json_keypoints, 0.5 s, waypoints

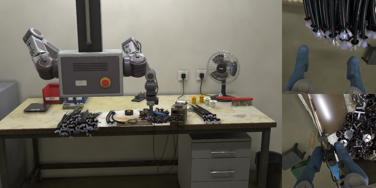R 349 -322 85, 20 -4 -98, 96 -19 20, 19. L 280 170 183, 0 0 -100, -18 -98 0, 72. Base. Camera -1534 -135 653, 97 -6 -23, -7 -100 -1
{"right": {"points": [325.3, -317.5, 202.5, 330.6, -318.5, 81.1, 367.6, -325.9, 88.8]}, "left": {"points": [280.4, 170.1, 303.4, 271.8, 125.2, 183.3, 287.9, 215.7, 183.5]}, "base": [0.0, 0.0, 0.000]}

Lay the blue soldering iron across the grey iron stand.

{"right": {"points": [322.5, -382.5, 340.0, 315.9, -375.6, 220.0, 330.5, -389.2, 220.1]}, "left": {"points": [280.2, 170.0, 303.3, 271.7, 125.1, 183.2, 287.8, 215.7, 183.4]}}
